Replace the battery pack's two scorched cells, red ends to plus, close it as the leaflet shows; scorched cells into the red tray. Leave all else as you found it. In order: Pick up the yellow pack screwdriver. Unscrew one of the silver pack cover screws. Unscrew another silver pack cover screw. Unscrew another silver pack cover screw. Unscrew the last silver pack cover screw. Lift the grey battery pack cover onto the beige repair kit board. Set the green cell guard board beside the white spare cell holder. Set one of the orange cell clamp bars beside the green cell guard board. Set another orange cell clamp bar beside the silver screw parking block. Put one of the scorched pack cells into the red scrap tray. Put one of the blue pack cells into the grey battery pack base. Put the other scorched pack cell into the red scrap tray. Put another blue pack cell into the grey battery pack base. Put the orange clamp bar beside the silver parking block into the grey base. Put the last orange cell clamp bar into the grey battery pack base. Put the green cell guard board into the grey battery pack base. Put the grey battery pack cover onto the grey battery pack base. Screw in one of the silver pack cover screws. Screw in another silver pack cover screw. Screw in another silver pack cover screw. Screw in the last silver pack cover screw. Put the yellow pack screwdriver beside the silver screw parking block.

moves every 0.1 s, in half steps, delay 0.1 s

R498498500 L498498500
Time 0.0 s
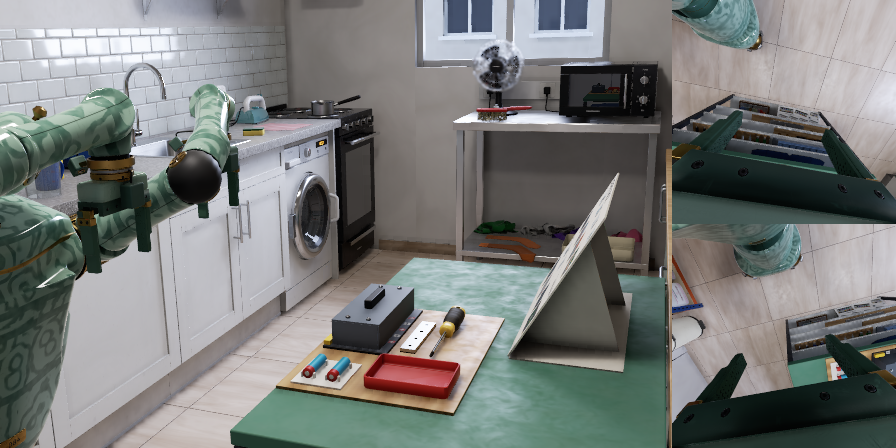C515 R418588536500600500540500592110e383546474 L439593645500600500541500591110e440562578

R498494502 L498494502
R496484501e493484505 L496484501e497490503
R495472503e487468505 L496472501e493480505
R493460503498500498500e482458508 L495460503498500498500e487468505
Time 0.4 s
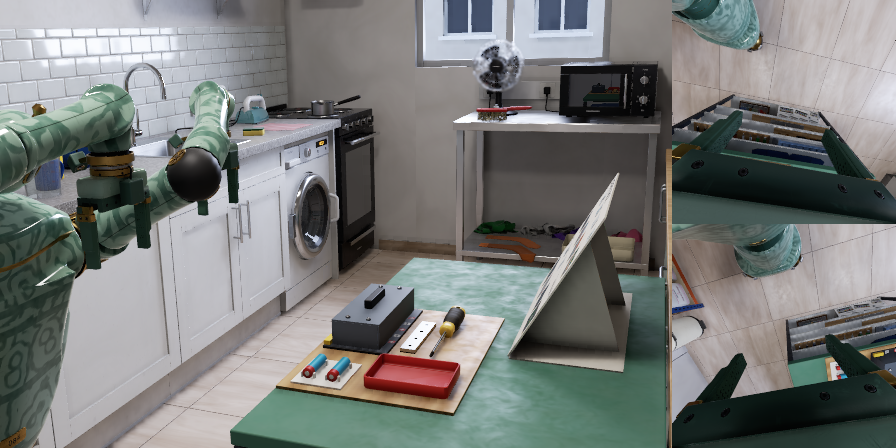C515 R417585536500600500540500592110e382545474 L439591645500600500541500591110e440561578

R496450501e479454512 L495452503e483460504
R498446500e479452514 L498448500e481456504
R500452500e481454510 L500452500e481460502
R498456502e484456509 L498456500e483462502
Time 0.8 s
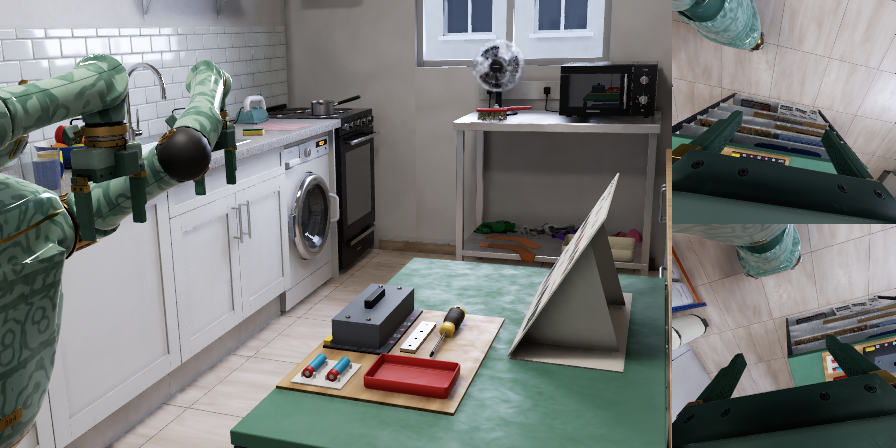C515 R417574536500600499540501592110e378535477 L438580646500600500541500591110e436553580

R498456502e484456509 L498458500e483462502
R500456500e483456511 L498454500e483460502
R500460500e486458509 L500458500e485464503
R500458500e486458509 L500458500e485464503
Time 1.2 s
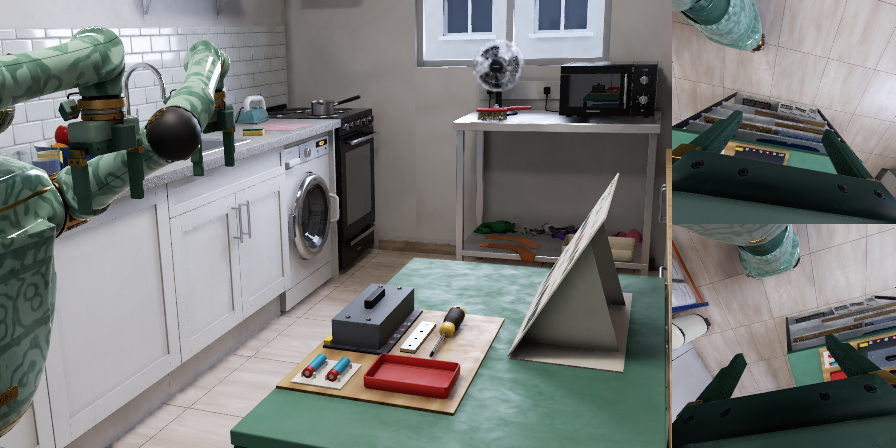C515 R416565536500600499540501592110e374525479 L438570646500600500541500591110e432544580

R500458500e486458509 L500460500e485464503
R500458500e488460510 L500458500e485464503
R500460500e488460508 L500460500e487464503
R500460500e488458508 L500460500e487464503
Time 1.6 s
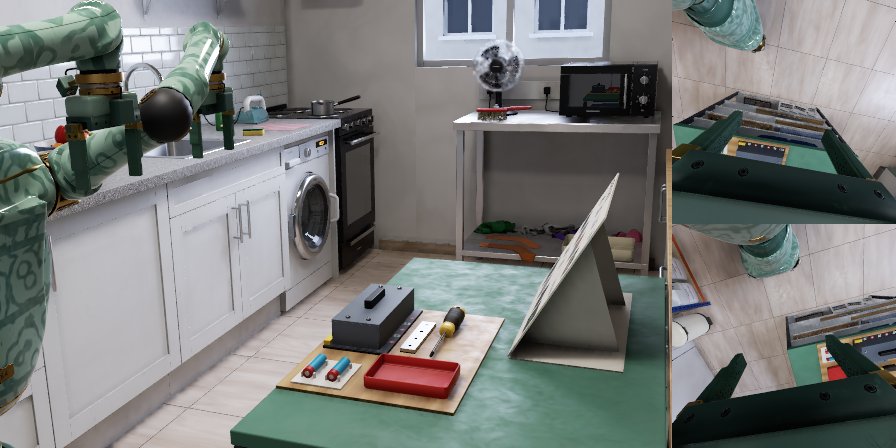C515 R417556536501600499540501592110e371516482 L438561646500600500541500591110e429536581

R500460500502500500500e488458508 L500460500e487464501
R502468498e490464506 L500466498e489470502
R502480498e495474503 L502478498e494482501
R502492498
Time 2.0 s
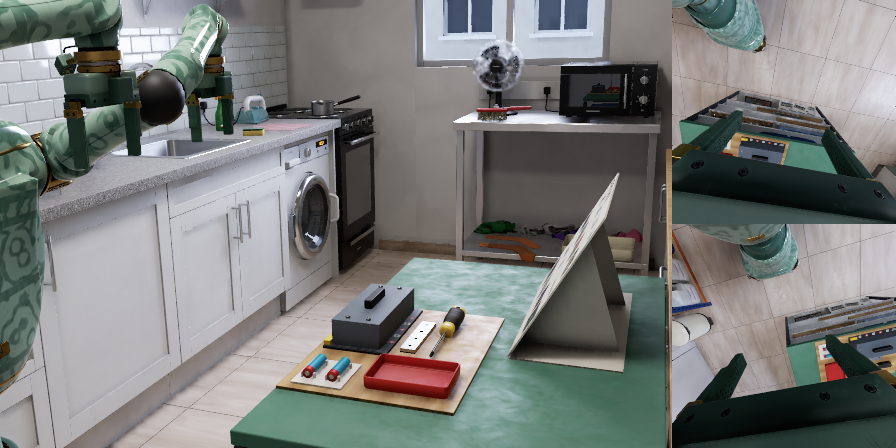C515 R417548536500600500540500592110e369507483 L438554646500600500541500591110e427528581

L500498500500500502500
hold
hold
hold
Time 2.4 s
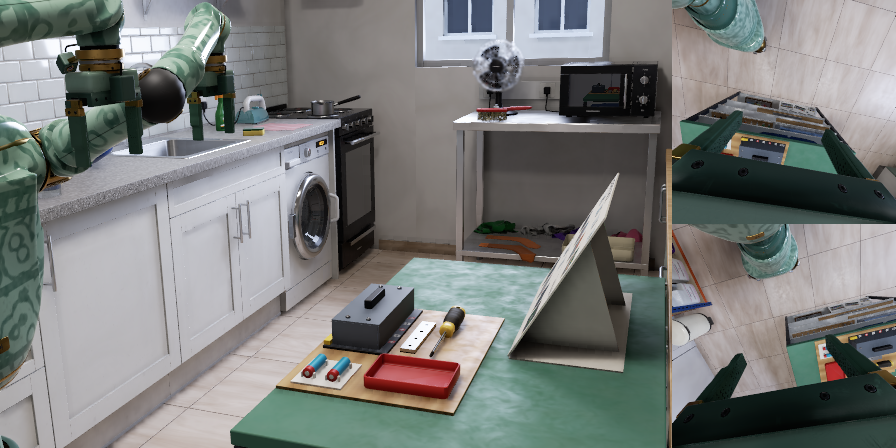C515 R418548536500600500540500592110e369506483 L439553645499600500541500591110e426528582

hold
B501501500
B503504501
B505506501
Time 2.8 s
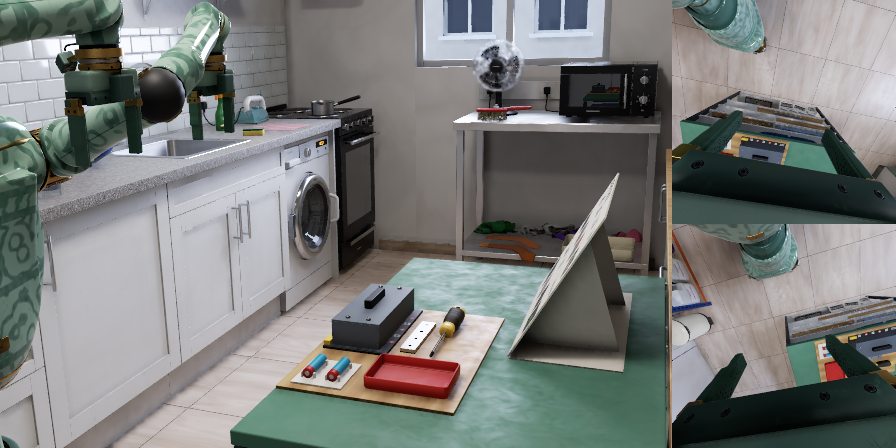C515 R418548536500600500540500592110e369506483 L439553646499600500541500591110e427527582

B507509502
B509512502
B511514502
B512517503
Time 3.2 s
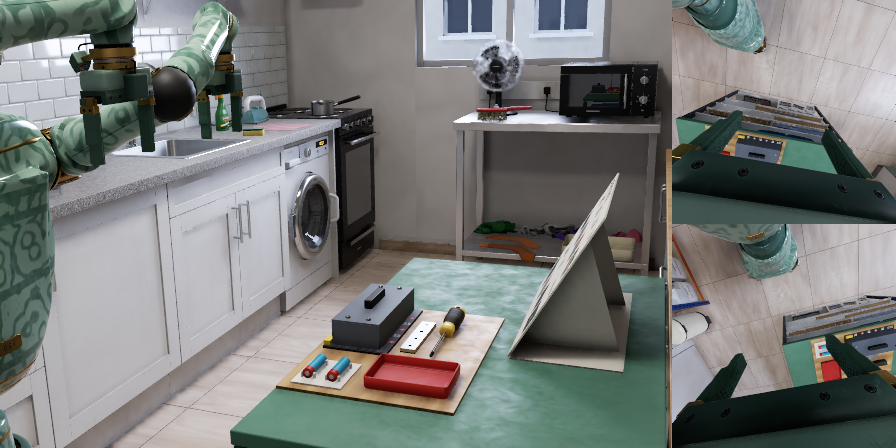C515 R423548539500600500540500592110e374506486 L444553649499600500540500592110e431527585

B514519504
B517521504
B518523505
B519526505
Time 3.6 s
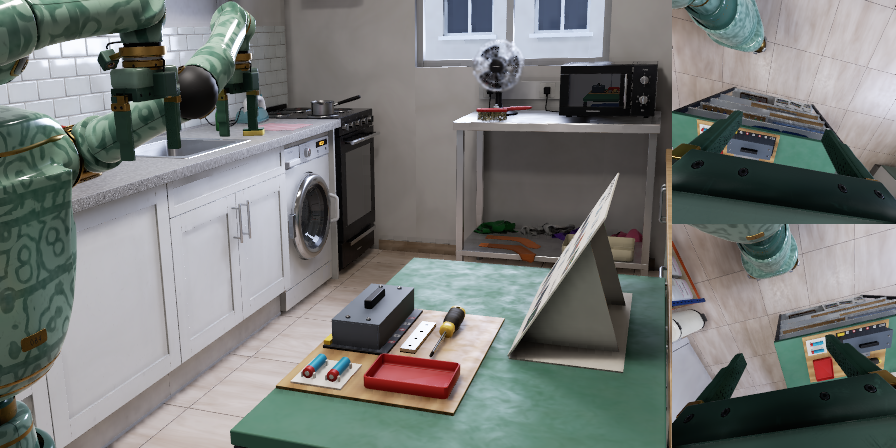C515 R433548546500600500538500592110e384506492 L452553656500600500539500592110e440527591

L500500502 B521527505
B522529505
B523530506
B524531506
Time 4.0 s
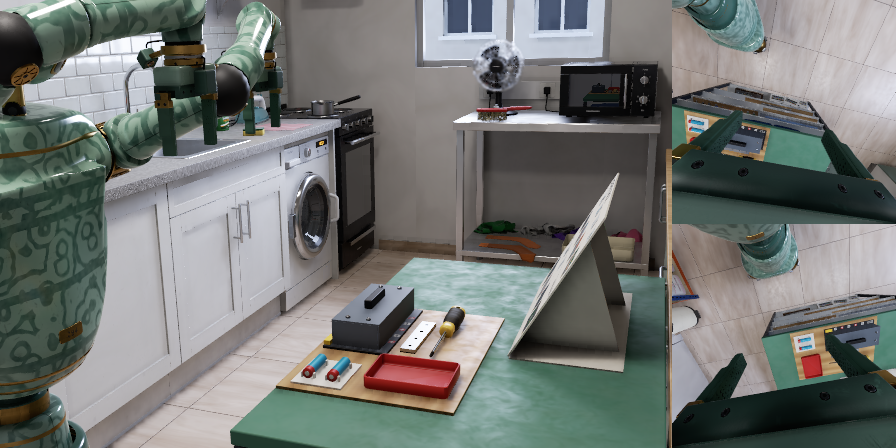C515 R447548555500600500537500593110e398506500 L464553666499600500538500593110e452527600

B525532506
B525533506
B525534506
B526534506
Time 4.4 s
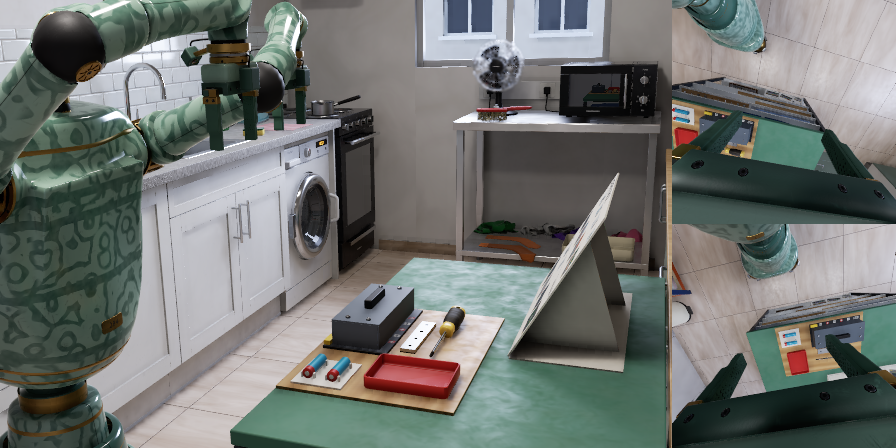C515 R463548566500600500535500594110e415506510 L478553677499600500536500593110e467527611

B526534506
B525534507
B525533507
B525533506
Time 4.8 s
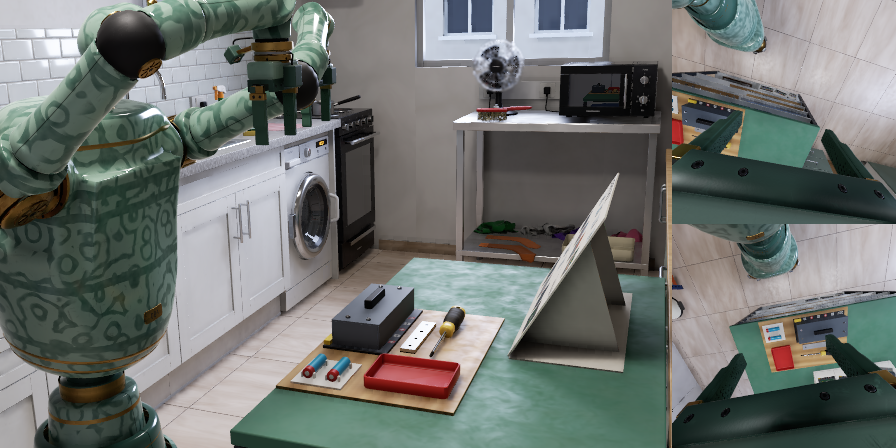C515 R479548578500600500533500594110e432506521 L493553690499600500534500594110e483527623

B525532506
B524531506
B523530505
B521528505
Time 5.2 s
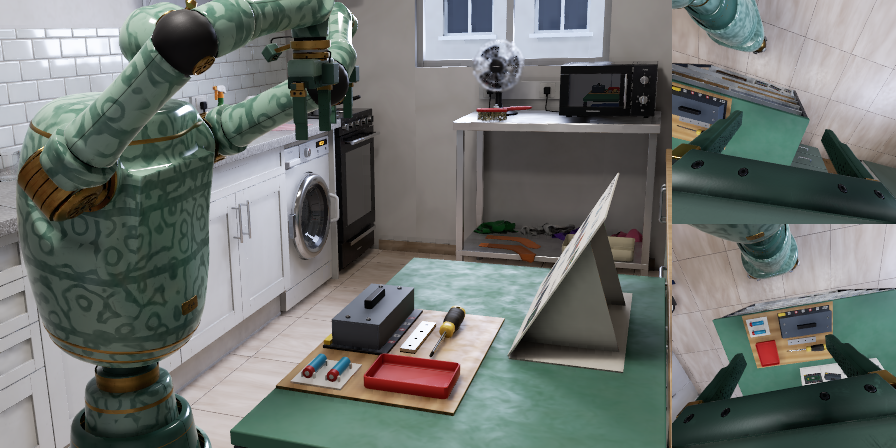C515 R494548590500600500532500595110e449506532 L506553701499600500532500595110e497527635

B520526505
B519524505
B517523504
B516521504
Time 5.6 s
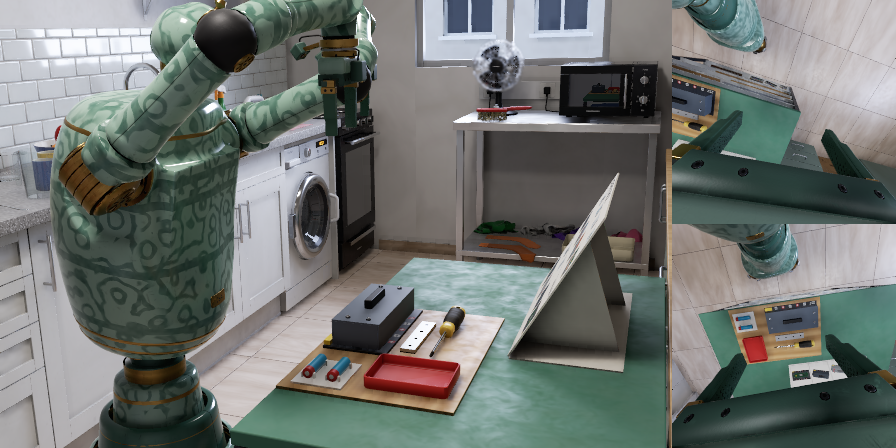C515 R506548599500600500530500595110e462506541 L516553711499600500531500595110e509527645

B514518503
B512515503
B510513503
B508511502
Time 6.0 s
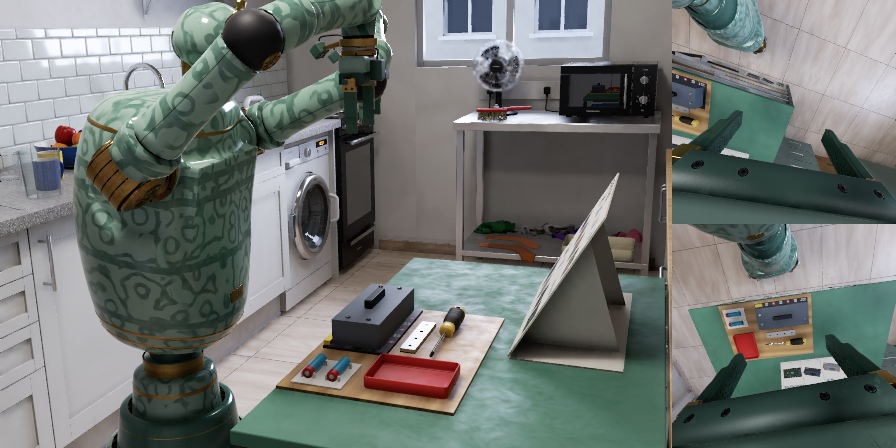C515 R515548606500600500529500596110e471506548 L523553718499600500530500595110e517527652

B506508501
B504505501
B502503501
hold
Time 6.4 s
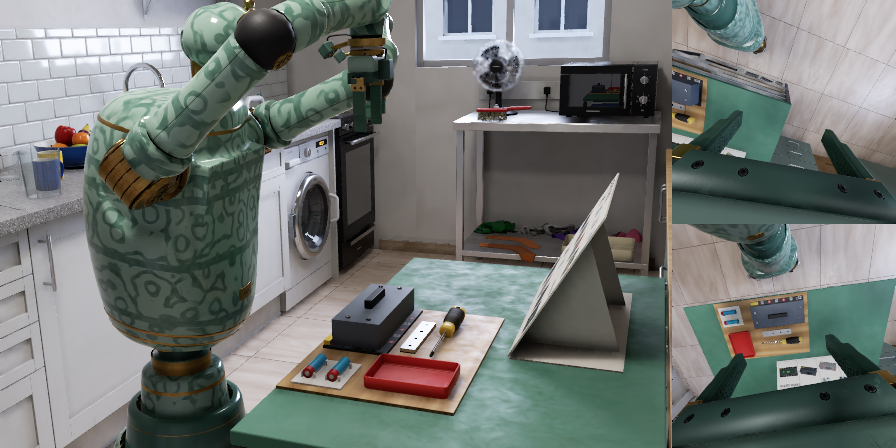C515 R518548609500600500529500596110e475506551 L526553720499600500529500596110e521527655

hold
hold
hold
R502504498500504502460 L498490508508492500460
R504512499502508502460 L496480518521482498460
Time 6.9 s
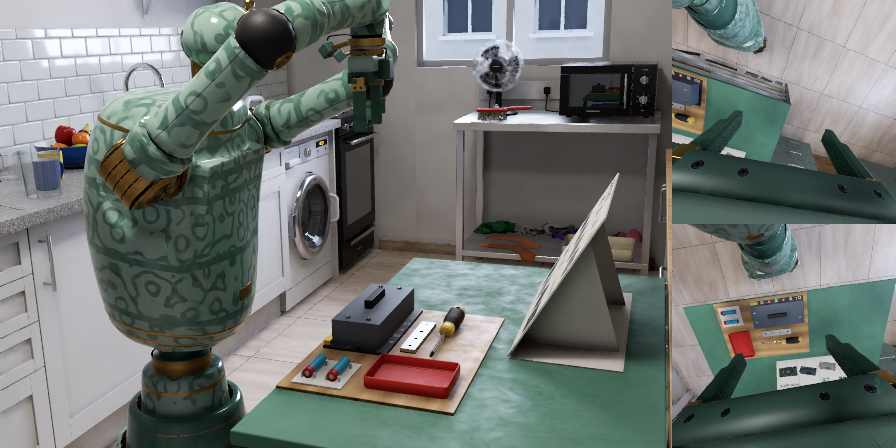C515 R518548609500600500529500596110e476506551 L526553720499600500529500596110e521527656

R507518497501512504460 L495470522531472497461
R510522494501516504478 L495462523538466496500
R512528492501520506500 L493452525548464494500
R514532493501522506500 L491442521557462492500
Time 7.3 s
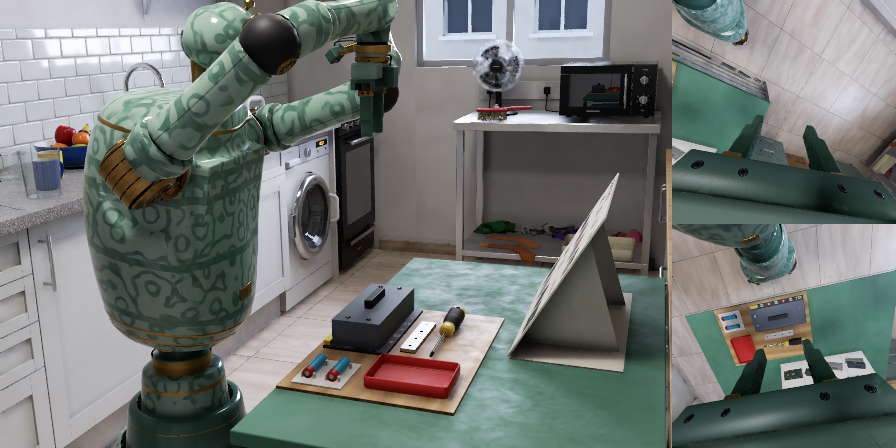C515 R520552608497600501537500593050e478508551 L525547725500598521510479597056e524536656

R516534493501524506500 L494436509562464489500
R516534493501524506500 L497432497564468487500
R516534493499522504500 L498432483565472485500
R514534493499522504500 L500432473565476483500
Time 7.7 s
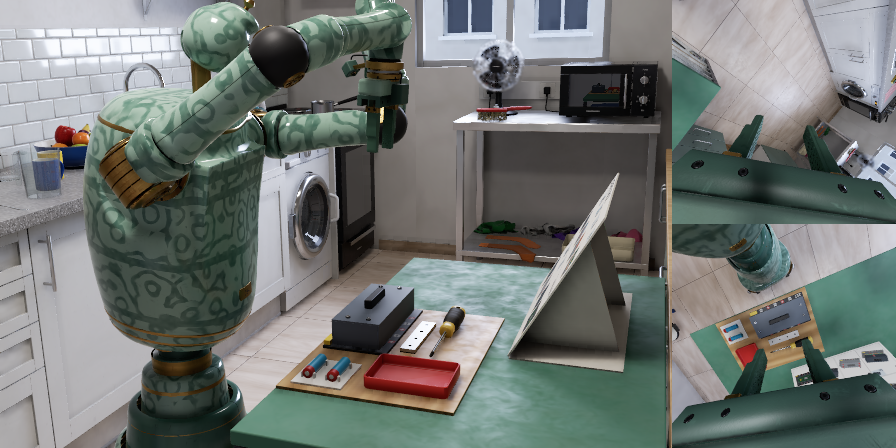C515 R523559607492600502553502585050e481513550 L524534727497579562482439577056e529554659

R514534493499524504500 L503434460566482479500
R516534493499524504500 L505436448566486479500
R516534493499522504500 L505440438567490482500
R514534493499522504500 L507444430571494485500
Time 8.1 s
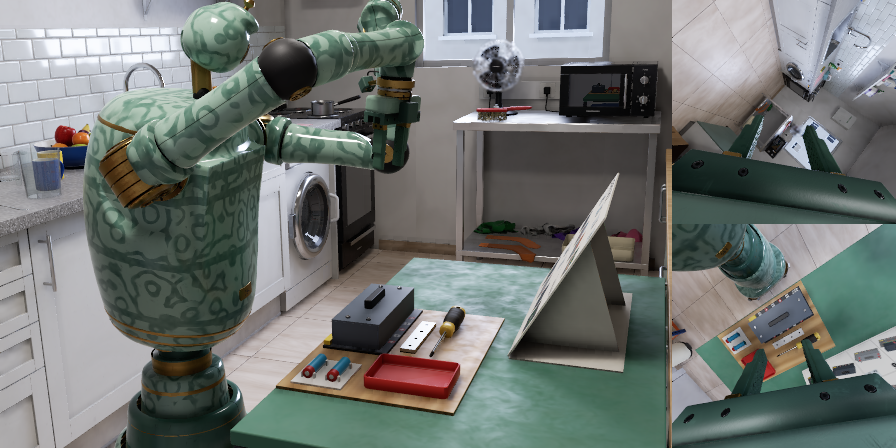C515 R527567605490599503567505574050e484517549 L525519718495541591462415536056e530569666

R514534493499522504500 L507448420572494491500
R514534493500522502500 L504454413572492497500
R516534493498522502500 L504462407577486504500e494522583
R516536493498524502500 L501470402578480511500e493512589
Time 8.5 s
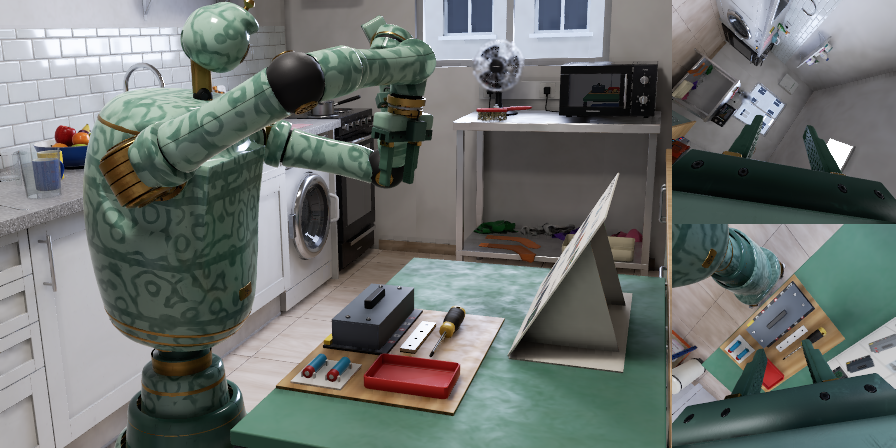C515 R530575603487599504579507561050e487522548 L527509700491489599454412486056e529579679

R513534495498524502500 L499480402575468514500
R514534493498522502500 L495488399575458514500
R514534491498522502500 L493498400574450510500
R514536493498522502500 L492506404569442503500
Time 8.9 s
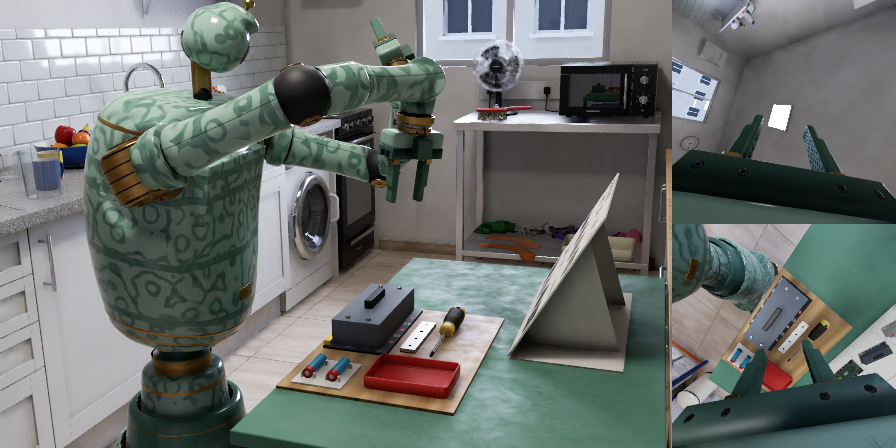C515 R533583602487599505588510546050e489527548 L526504678476436573471433432056e527581697

R516534493498520500500 L491516408564438496500
R514534493496520499500 L490524412562434487500
R514534491496522499500 L489534418558432478500
R514534491498522500500 L490542422553432471500
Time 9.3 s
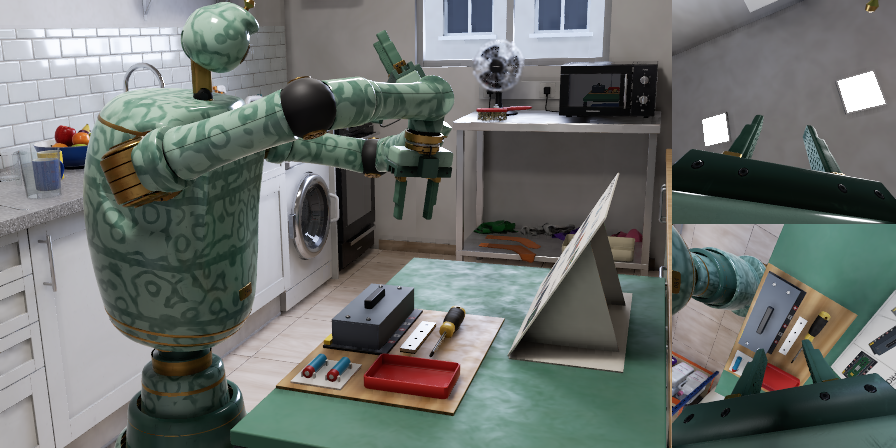C515 R537591600487599505594511531050e491532548 L524508658452414518509475404056e524577712

R514534491498522500500 L493548429549434462500
R514536491496522499500 L494556435545436452500e479456549
R514536493497520497500 L494560443539438445500e481456543
R514536493497520497500 L496564450532442437500e482460535
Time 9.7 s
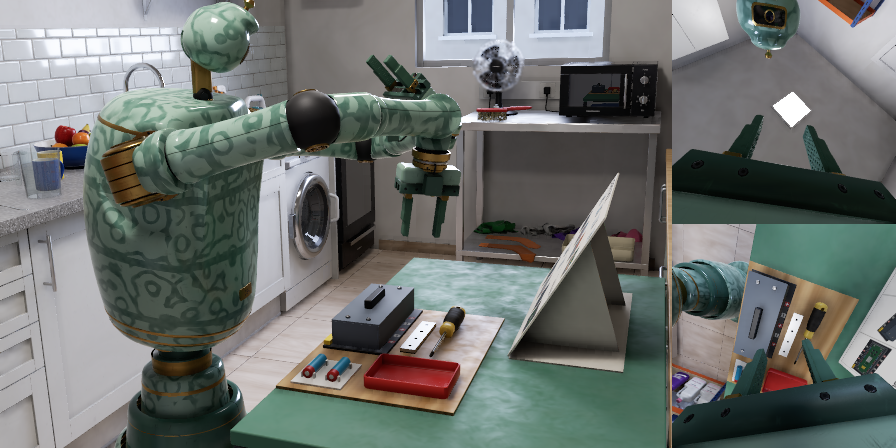C515 R540599598487599505598512514050e493537548 L523520642436434462552499414056e519569724

R514534491497520497500 L499568457527450430500
R514534491497520497500 L501570465525458423500
R514536491497520497500 L502568474520466418500
R514536491497520495500 L503568478516474416500
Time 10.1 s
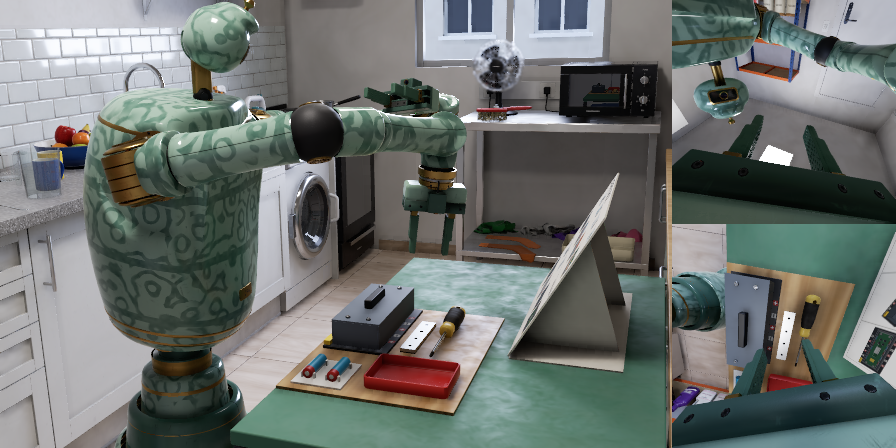C515 R544607596490599504599510499050e494542548 L523535632434479428575480437056e516562730

R514534491497520495500 L503568484513484413500
R514534491497520495500 L502566490511494412500
R514534491497520495500 L503564495511502412500
R514536491497520495500 L505562497510510414500e498472502
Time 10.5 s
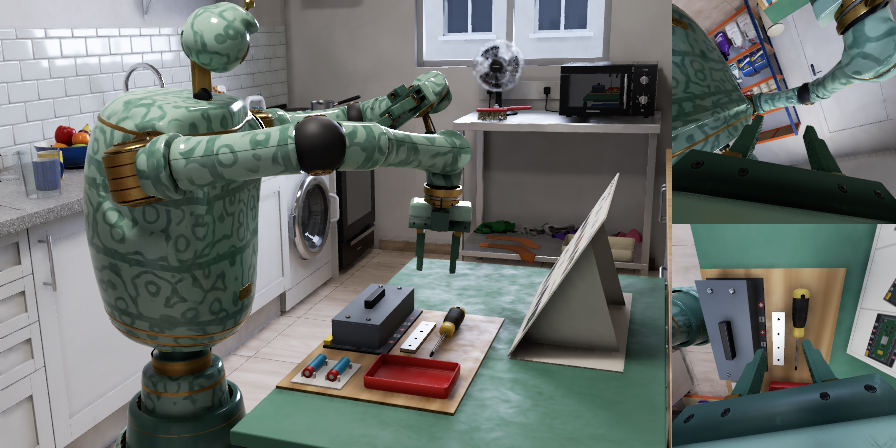C515 R547615594493600503598507483050e495547548 L524551629445525420556440443056e515557732

R515536489497518495500 L506556499511516421500
R513534488497518493500 L506548501509520428500
R512530492497516493500 L503540503509520441500
R510526494499514496500 L503532503508520453500
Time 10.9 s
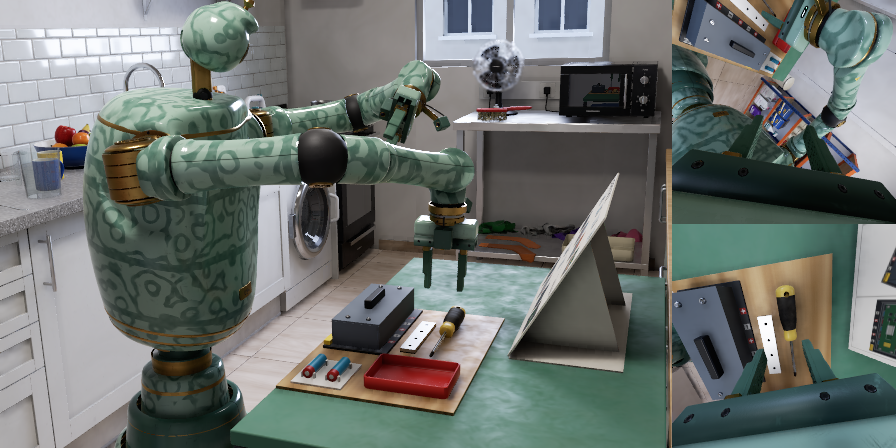C515 R550623592497600501595503469050e495552549 L525563629462558428506424436056e515552731

R507520495499510496500 L502524502506518462500
R505514495498508498500 L502518502504514472500
R503506497 L500510502503508484500
hold
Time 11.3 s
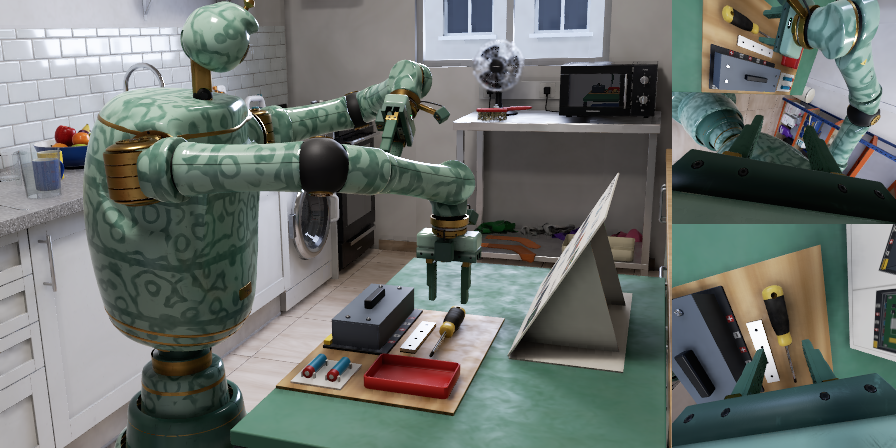C515 R552628590499600500592500461050e496555549 L526569629472571435474429434056e515551730

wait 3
L498498500
hold
hold
R497518503500500498484 L498498502
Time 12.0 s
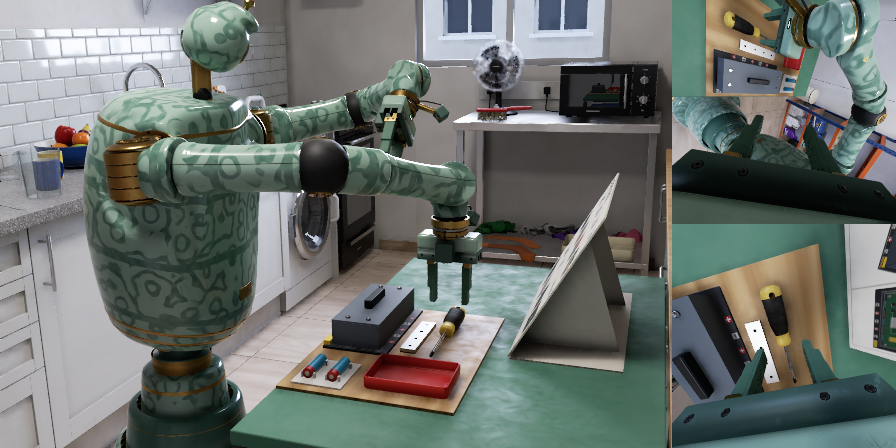C515 R552628590500600500592500460050e495555549 L526570630473572436472430434056e515551730

R497538505
R497546505500498500500
R499542504
R498536502
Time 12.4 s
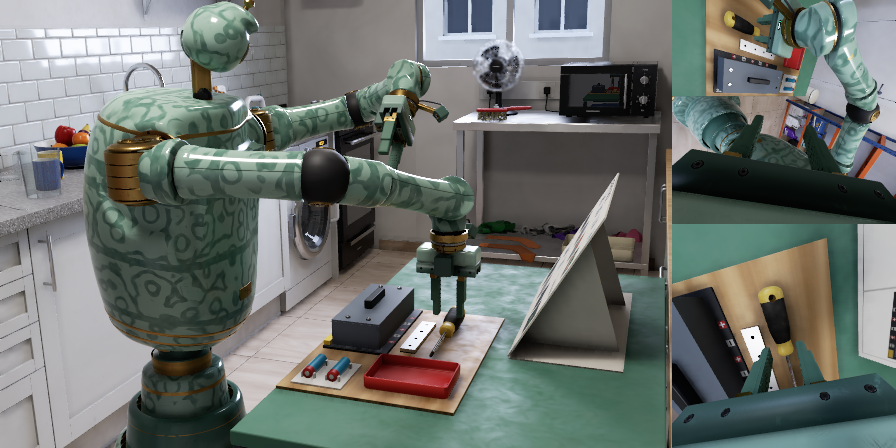C515 R552636591500600500592500461034e496559550 L526569630473572436472430434056e515550730

R498528502
R498526502
R500524500
R500514500
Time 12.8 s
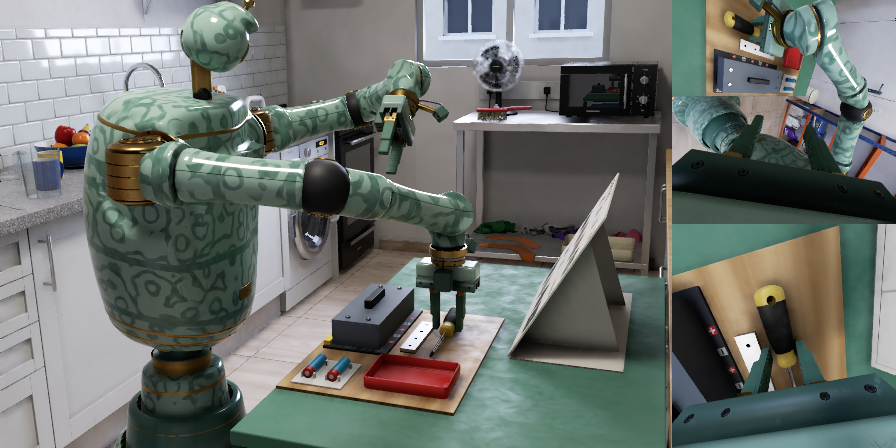C515 R552643591500600500592500461034e496564552 L526569630473572436472430434056e515550730

hold
hold
R500498500500500500466
hold
R498500500
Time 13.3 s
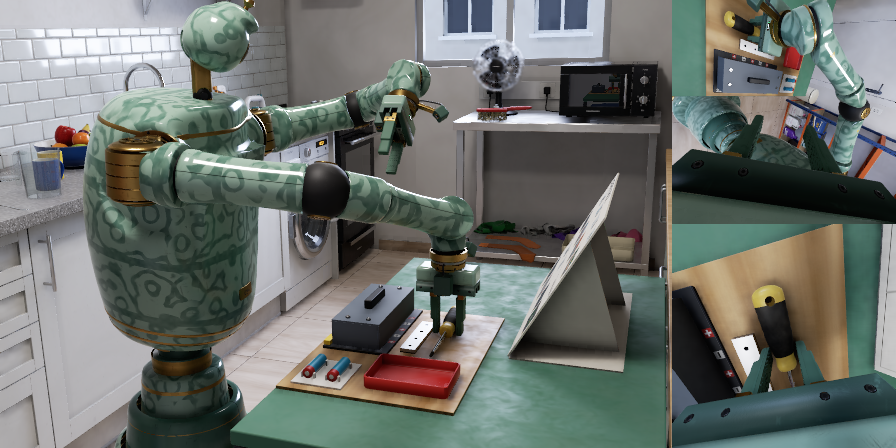C515 R552644591500600500592500461034e496565552 L526569630473572436472430434056e515550730

hold
hold
hold
R498470500 L496504491
R496438499502500498500 L494508482
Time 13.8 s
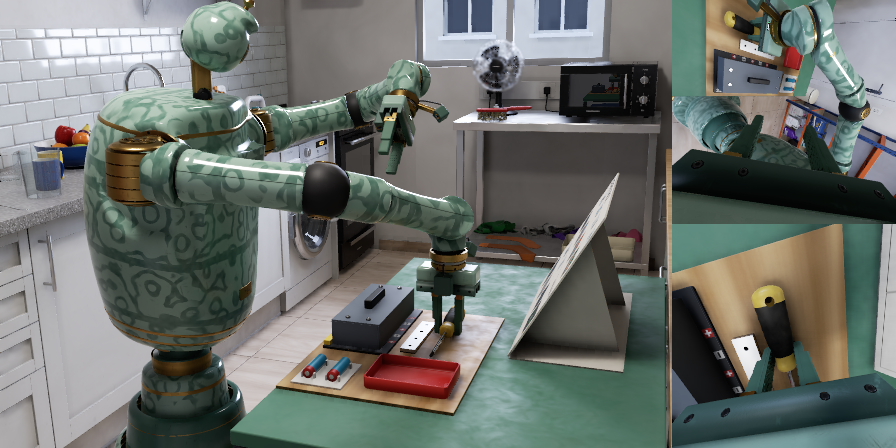C515 R552644591500600500592500461027e496565552 L526570630473572436472430434056e515550730

R487412503514500493500 L491512476
R472400506527500489500 L490514469
R449402507537500488500 L488518463
R427412507542500485500 L487522458
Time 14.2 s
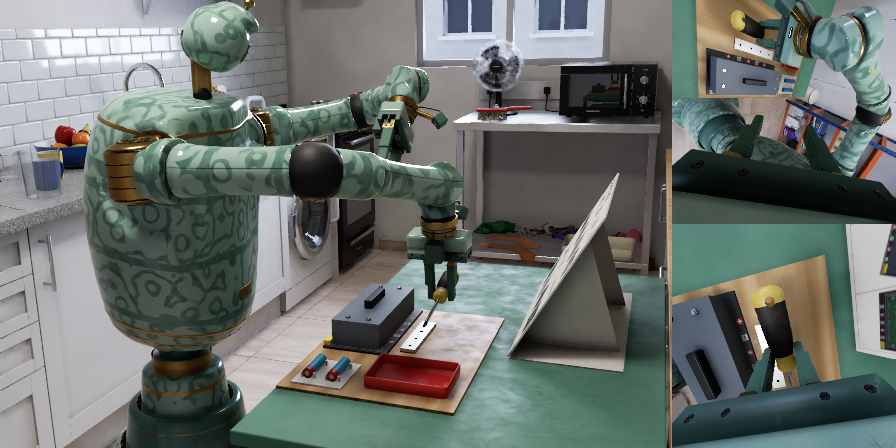C515 R548624592507599514592499461027e493555540 L525573624473572436472430434056e518551727

R415420506543500483500 L487522456500498500500
R410426507542498485500 L488520459
R410428507542498485500 L491518467
R412430508542498485500 L491516474e511498480
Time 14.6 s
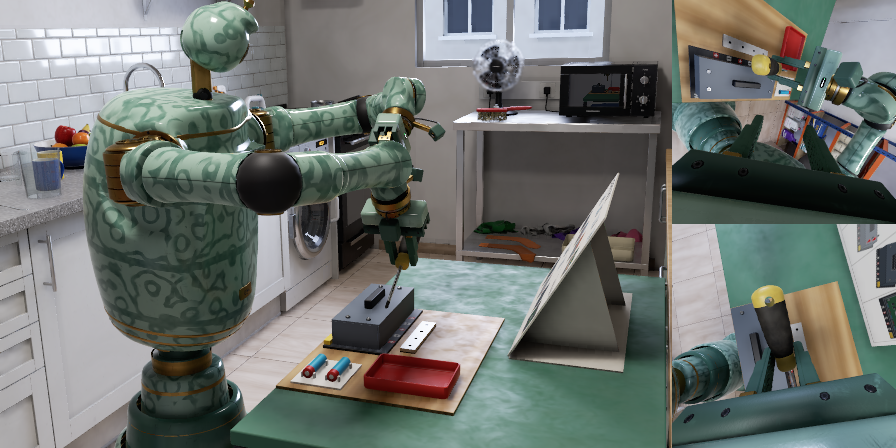C515 R530607594519588543592499461027e478554515 L522578614473572436472430434056e522553721

R427444507535498489500 L492510478
R448458505524500493500 L495506485
R473478502513500497500 L497504493
R491494502
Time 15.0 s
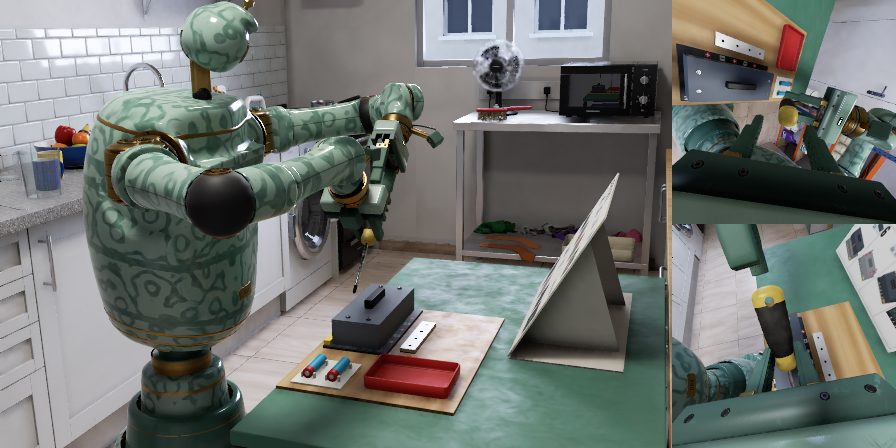C515 R516596595526575561592500461027e463558501 L521580610473572436472430434056e524553717

hold
hold
L492508482
L484520462502502500500
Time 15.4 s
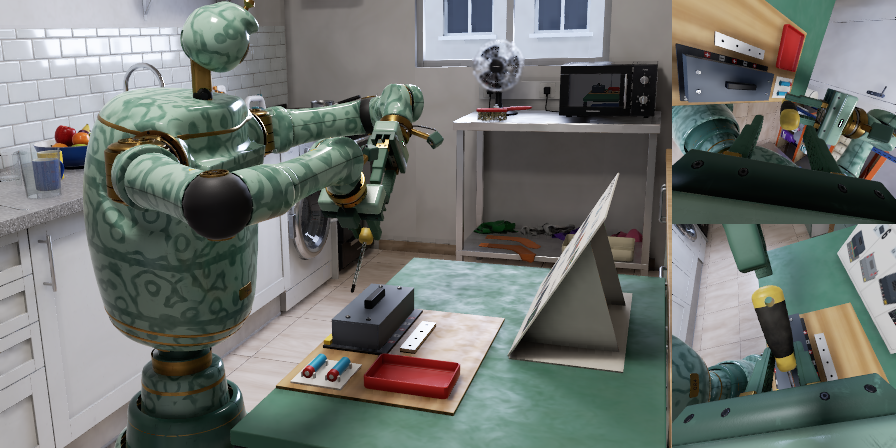C515 R516596595526574562592500461027e461558501 L521580610474572435472430434056e524553717

L483530457
L486534462
L486534468
L487530475
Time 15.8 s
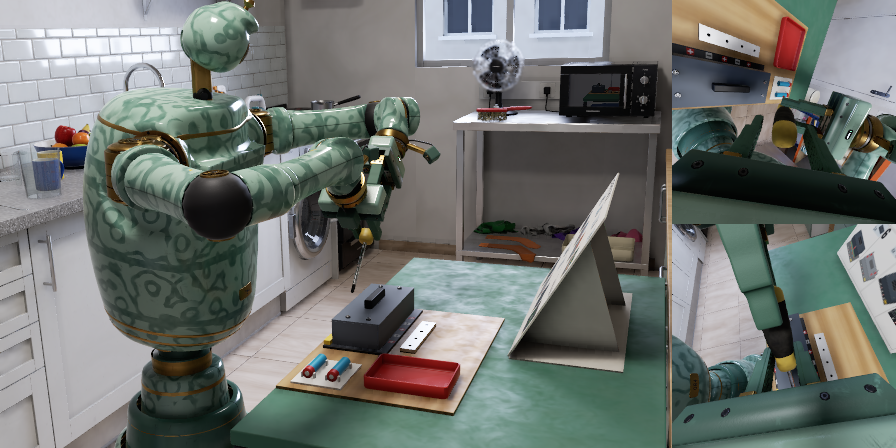C515 R516596595526574562592500461027e461559501 L517587601473572437472431434056e527555709

L491518484
hold
hold
L500498502500500500460
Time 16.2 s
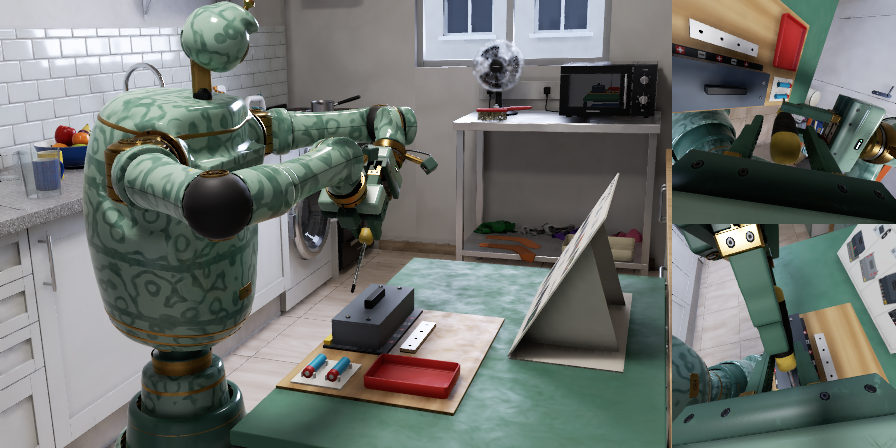C515 R516596595526574562592500461027e461558501 L516591598473572436472431434056e529557706

L500500502500500500460
L500500500500500500460
L498500500500500500490
L498498500500500500490
L498500500500500500490
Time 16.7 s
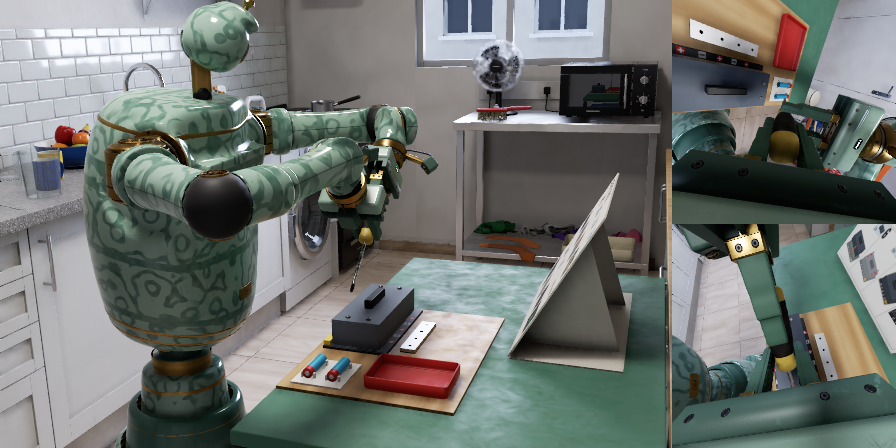C515 R516596595526574562592500461027e461559501 L516590598473572436472431434029e529557706

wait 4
R498498500500500498523
hold
hold
hold
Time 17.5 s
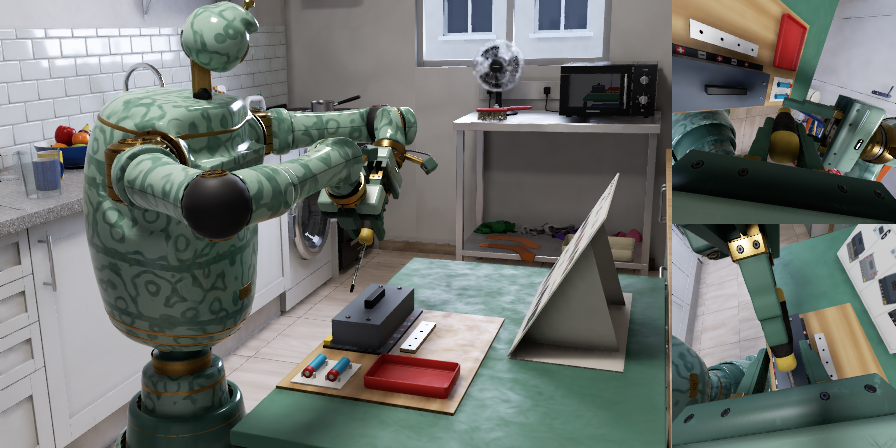C515 R515596595526574562592500461050e461559500 L516591598473572436472431434029e529557706

R496488491
R487468473
R477462444495500503500 L498494498497516485500
R468476413482500508500 L499492494495544458500
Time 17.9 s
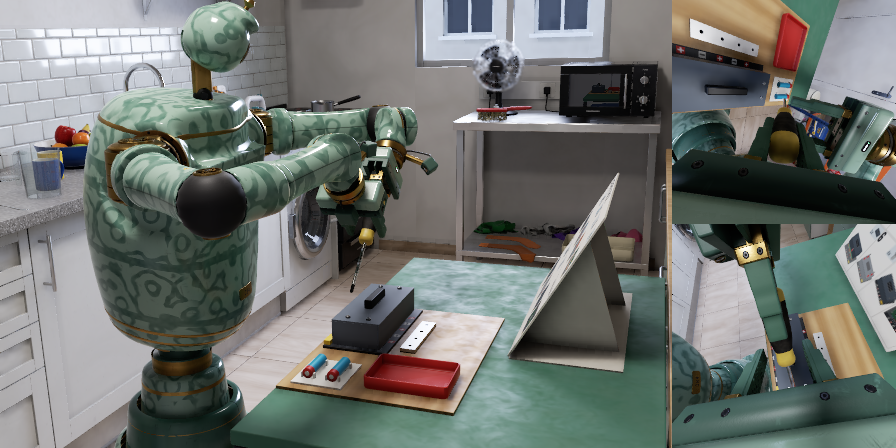C515 R515593592527574562592500461050e458557499 L516591598473572436472431434029e529557706

R464498392473500513500 L499492487495564440500
R464520384468500514500 L499492485496572436500
R464530382466498515500 L499490485495574438500
R464532382464498515500 L499490485496576442500e503456458
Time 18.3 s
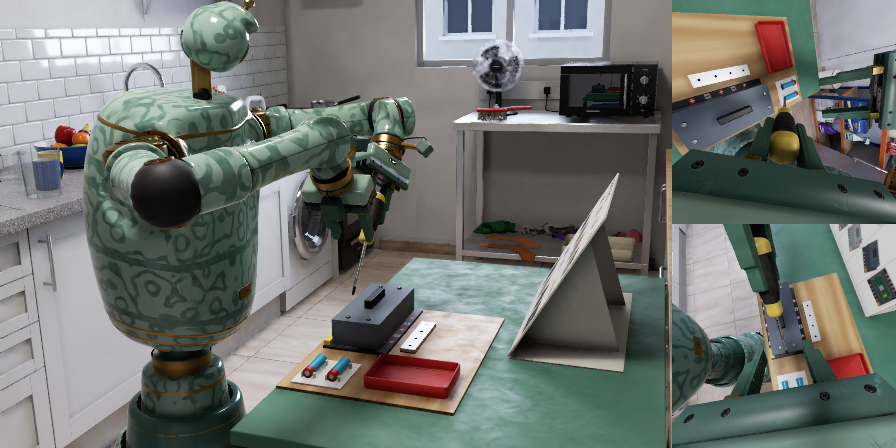C515 R507592570521585548592500461050e445552493 L516589596476580445424449460029e530551699

R464534382464500515500 L499492485498580444500
R463532379464500515500 L499492485497582446500
R465530380464500515500 L498494483498582451500
R464530382464500517500 L498494483500584453500
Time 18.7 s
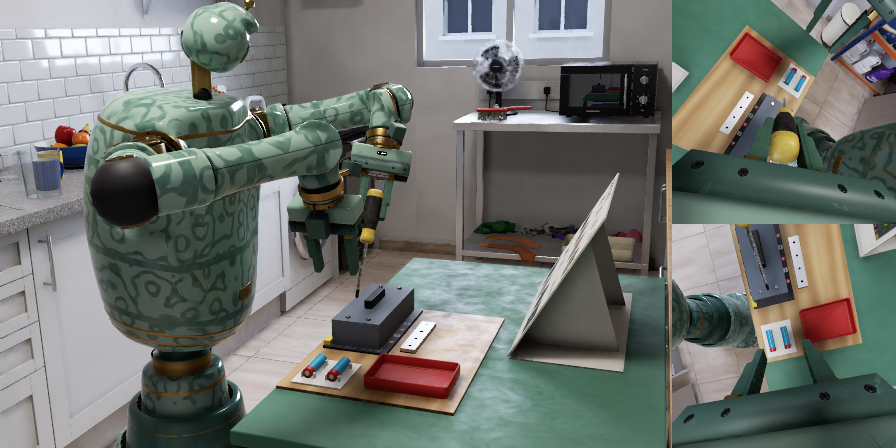C515 R500599544511596526592499462050e433551490 L516588593481588456402487516029e530543690

R468526395468502514500 L498496483501586455500
R475520419475500511500 L496498481503588460500
R485512448482500508500 L494498480504590462500
R494506478 L496498483506590464500
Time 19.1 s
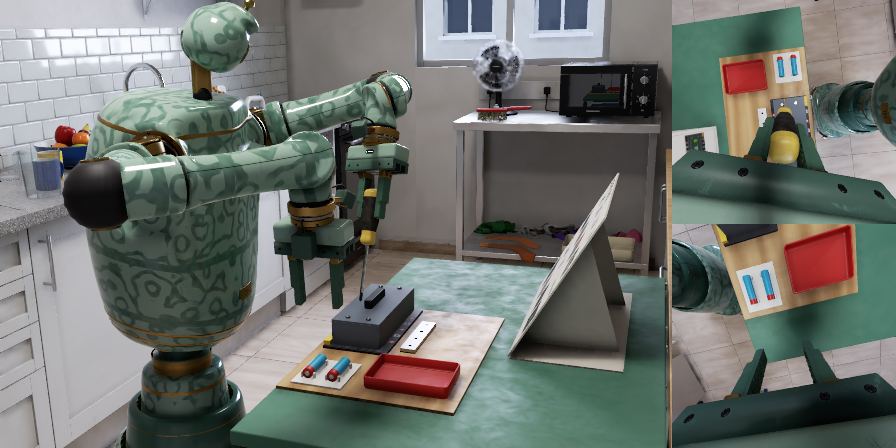C515 R493604522502600504592500462050e426551489 L516587589486594469434515573029e529536679

L494500482507590467500
R498500500 L492502480506592471500
L492504480508594473500
L492506480511594478500
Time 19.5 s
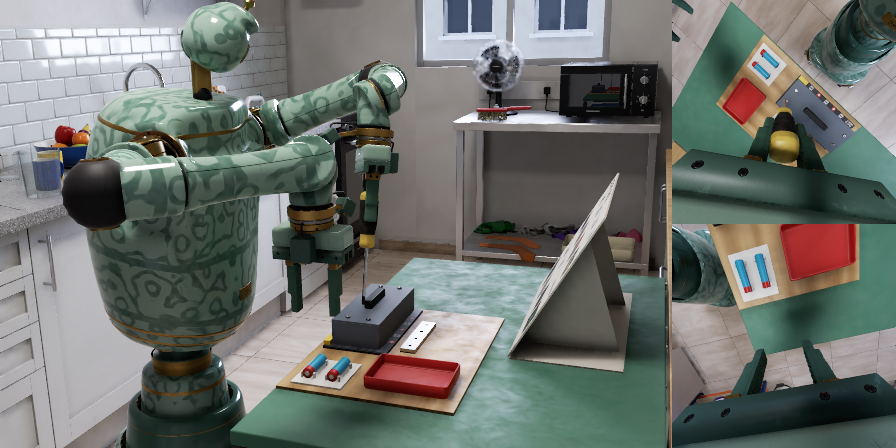C515 R492605519500600501592500461050e426551489 L515588584492598482501518598029e526530667

L492508480512594480500
L490510479514596485500
L491514484511574488500
L495522493503536495500
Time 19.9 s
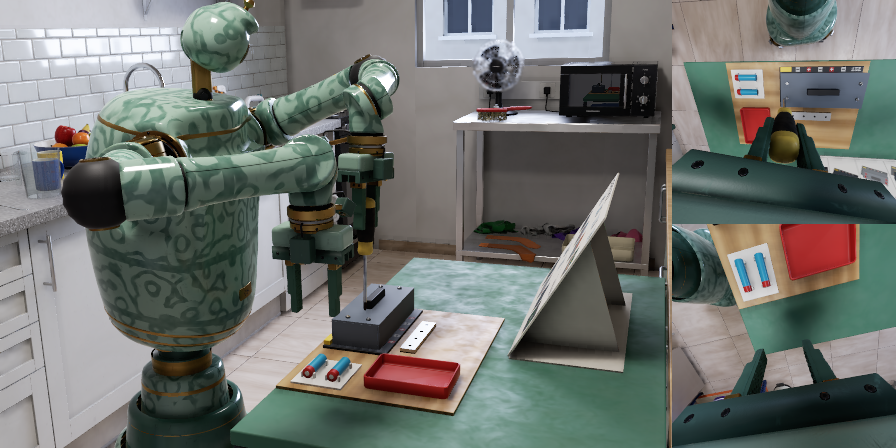C515 R492605519500600500592500461050e426551489 L513590580498600496568504573029e521527655

L500522500500510498500
hold
hold
hold
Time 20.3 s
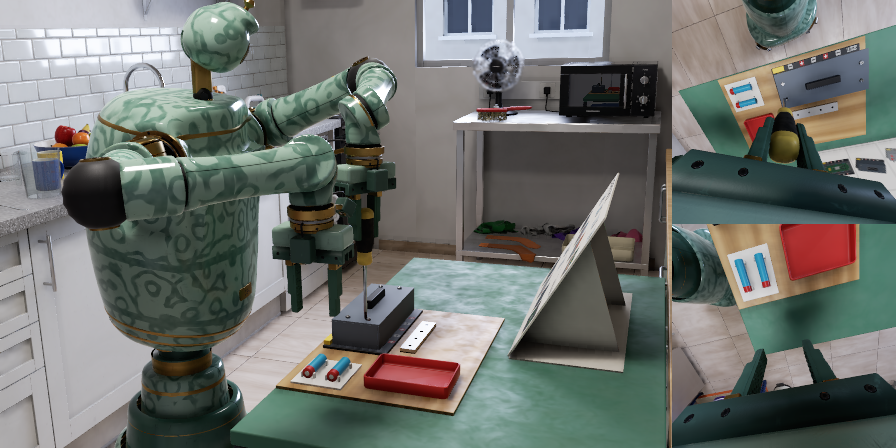C515 R492605519500600500592500461050e426551489 L513594579499600498579502561029e520528652

L505502503
L511504504
hold
hold
